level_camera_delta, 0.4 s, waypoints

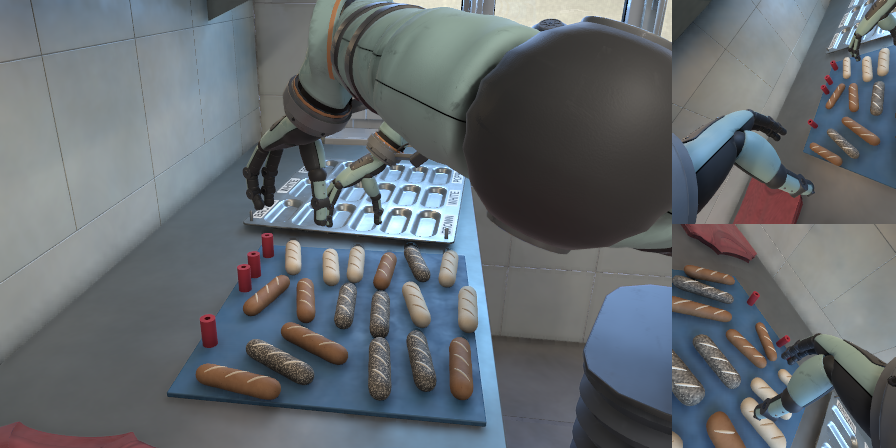R 25 371 906, 0 100 0, -100 0 -6, 70, tips 13 -2 105, 18 80 105, 3 81 105. L -51 221 581, 0 100 0, 76 0 -65, 70, tips 13 2 105, 18 -80 105, 3 -81 105. Base. Camera 1270, 0 39 92, 100 1 0

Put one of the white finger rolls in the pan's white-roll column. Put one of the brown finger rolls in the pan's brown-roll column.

R522499484500500500480t500513500i500490500m500490500 L480509513501531500479t500487500i500510500m500510500 B500500500
